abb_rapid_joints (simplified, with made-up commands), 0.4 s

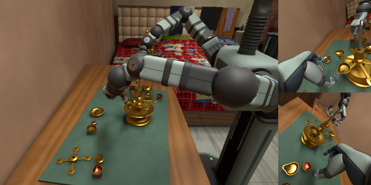R joints 144 41 33 111 20 -25 -68, 484 -152 144, -5 3 -100, 56 83 0, 35, tips 13 6 105, 12 72 106, 5 36 62, -8 34 55. L joints 119 37 64 78 37 -40 -56, 570 113 186, -28 -35 -89, -77 64 -1, 36, tips 12 -6 104, 13 -72 105, 6 -36 62, -8 -34 55. Torso joints 619. Base. Camera 508 693 547, -2 -87 -50, -100 1 2
T_ROB_R: MoveAbsJ [144.1,40.8,32.5,111.1,19.8,-24.6,-67.6], v10, fine, tool0;
T_ROB_R: g_MoveTo 35.3;
T_ROB_R: Set_thumb [12.9,6.2,104.6];
T_ROB_R: Set_index [12.4,71.8,105.6];
T_ROB_R: Set_middle [5.1,36.4,61.9];
T_ROB_R: Set_ring [-8.2,34.2,55.1];
T_ROB_L: MoveAbsJ [118.5,37.0,64.1,78.0,37.2,-39.9,-56.3], v10, fine, tool0;
T_ROB_L: g_MoveTo 35.6;
T_ROB_L: Set_thumb [12.1,-6.1,104.4];
T_ROB_L: Set_index [12.7,-72.2,105.5];
T_ROB_L: Set_middle [5.7,-36.4,61.7];
T_ROB_L: Set_ring [-8.1,-33.8,55.3];
Set_torso [618.6];
Set_base [0.0,0.0,0.0];

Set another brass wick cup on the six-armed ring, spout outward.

T_ROB_R: MoveAbsJ [150.7,49.7,25.0,127.4,21.9,-13.3,-73.0], v200, fine, tool0;
T_ROB_R: g_MoveTo 35.6;
T_ROB_R: Set_thumb [13.0,6.2,104.7];
T_ROB_R: Set_index [12.4,72.0,105.6];
T_ROB_R: Set_middle [5.1,36.4,62.0];
T_ROB_R: Set_ring [-8.2,34.1,54.7];
T_ROB_L: MoveAbsJ [117.3,36.7,64.6,82.1,37.9,-22.0,-44.9], v100, fine, tool0;
T_ROB_L: g_MoveTo 35.7;
T_ROB_L: Set_thumb [12.2,-6.1,104.4];
T_ROB_L: Set_index [12.7,-72.3,105.5];
T_ROB_L: Set_middle [5.7,-36.4,61.9];
T_ROB_L: Set_ring [-8.1,-33.8,55.4];
